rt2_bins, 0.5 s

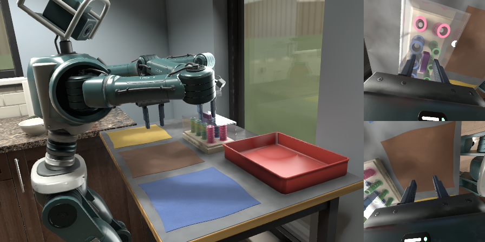R 275 -110 129, 1 0 -100, -100 1 -1, 42. L 500 -79 117, 0 -1 -100, -100 0 0, 44. Base. Camera -12 -1052 406, 37 89 -27, 91 -40 -6

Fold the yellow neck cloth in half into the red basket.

0 128 130 131 128 128 126 150 127 128 139 128 128 128 140 128 128 128
